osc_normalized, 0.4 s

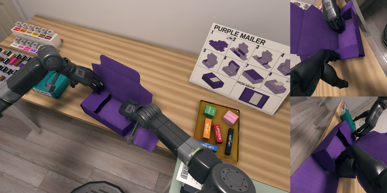R 481 -70 24, 30 0 -95, 20 98 7, 0, tips 18 41 123, 20 56 125, 4 53 124, -12 52 122, -28 54 109. L 514 161 91, 16 28 -95, -30 93 22, 82, tips 15 4 124, 24 -98 126, 5 -89 123, -12 -98 122, -28 -98 105. Base. Camera 132 -253 754, 54 18 -83, 34 -94 2

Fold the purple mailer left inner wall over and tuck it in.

[0.000, 0.000, 0.000, 0.000, 0.000, 0.000, 1.00, 0.000, 0.000, 0.000, 0.000, 0.000, 0.000, 0.000, 0.000, 0.000, 0.000, 0.000, 0.000, 0.000, 0.000, 0.000, 0.064, 0.014, 0.005, 0.029, 0.037, -0.333, -0.92, 0.000, 0.000, 0.000, -0.021, 0.000, -0.002, -0.008, -0.036, 0.002, 0.000, 0.000, 0.000, 0.000, 0.000, 0.000, 0.000, 0.000, 0.000]
